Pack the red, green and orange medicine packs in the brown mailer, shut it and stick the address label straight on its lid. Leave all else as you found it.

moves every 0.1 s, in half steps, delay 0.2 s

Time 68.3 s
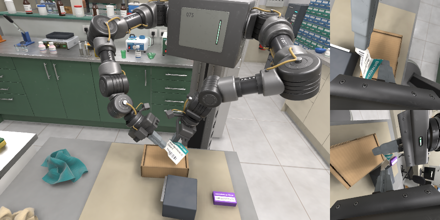C533 R504626386574567493567426497000e442542447 L510637398458591499502502600000e592548376

hold
hold
hold
hold
hold
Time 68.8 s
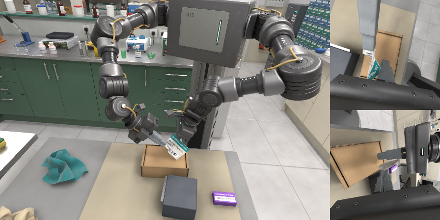C533 R504626388574567499567426504000e444542446 L511637398458591499502502600000e593548376

R503500499
hold
hold
hold
L499498515
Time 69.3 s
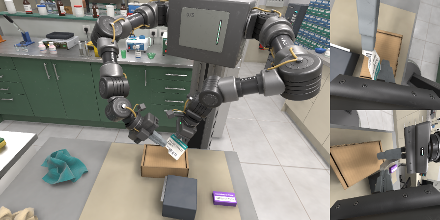C533 R504626388574567499567426503000e444542446 L511637398458591499502502600000e593548376

L497496532
L496496540
L494496539e476496504
L496496540
L497496534
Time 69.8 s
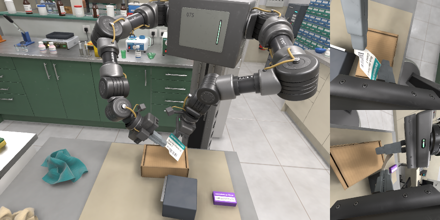C533 R504626388574567499567426503000e444542446 L510636405458591499502502600000e589549377

L498498521
hold
hold
hold
hold
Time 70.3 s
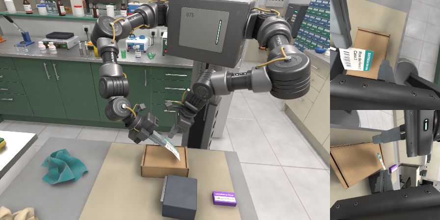C533 R504626388574567499567426503000e444542446 L509636410458591499502502600000e586549377

L499500502
hold
L497500501
hold
hold
